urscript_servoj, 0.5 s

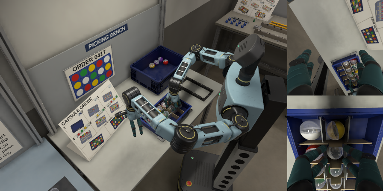R joints 77 38 -97 114 -106 81 103, 390 -96 55, 0 0 -100, -90 43 0, 39, tips 19 -28 131, 19 27 130, -19 27 130, -19 -27 131. L joints 107 43 -101 78 -78 93 -16, 550 255 250, 0 0 -100, 64 -77 0, 112, tips 19 66 131, 19 -66 131, -19 -66 131, -19 66 131. Torso joints 759. Base. Camera 311 874 1160, 19 -66 -72, -96 -28 0
servoj([1.3477, 0.6617, -1.6901, 1.9882, -1.8425, 1.4130, 1.8035]) # right
rq_move(166) # right
set_thumb([0.019, -0.028, 0.131]) # right
set_index([0.019, 0.027, 0.130]) # right
set_middle([-0.019, 0.027, 0.130]) # right
set_ring([-0.019, -0.027, 0.131]) # right
servoj([1.8699, 0.7508, -1.7595, 1.3654, -1.3635, 1.6313, -0.2790]) # left
rq_move(0) # left
set_thumb([0.019, 0.066, 0.131]) # left
set_index([0.019, -0.066, 0.131]) # left
set_middle([-0.019, -0.066, 0.131]) # left
set_ring([-0.019, 0.066, 0.131]) # left
set_torso([0.759])
set_base([0.000, 0.000, 0.0000])

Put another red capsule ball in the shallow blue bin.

servoj([1.4152, 0.5846, -1.6163, 1.9496, -1.7437, 1.4995, 1.8187]) # right
rq_move(161) # right
set_thumb([0.019, -0.029, 0.131]) # right
set_index([0.019, 0.028, 0.130]) # right
set_middle([-0.019, 0.028, 0.130]) # right
set_ring([-0.019, -0.028, 0.131]) # right
servoj([1.8695, 0.7510, -1.7596, 1.3641, -1.3635, 1.6312, -0.2805]) # left
set_middle([-0.019, -0.065, 0.131]) # left
set_base([0.000, 0.000, 0.0003])
